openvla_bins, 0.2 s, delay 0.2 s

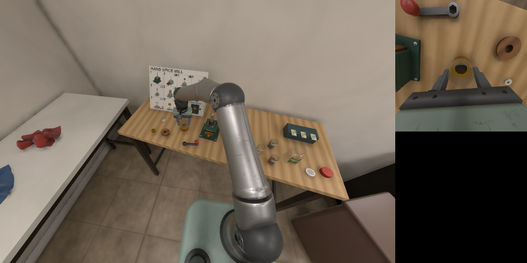R -90 -54 868, 0 63 78, -100 2 -2, 58. Base. Head 9 51. Camera 695, 0 -63 -78

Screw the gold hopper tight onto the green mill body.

130 115 112 128 121 120 111 128 128 128 128 128
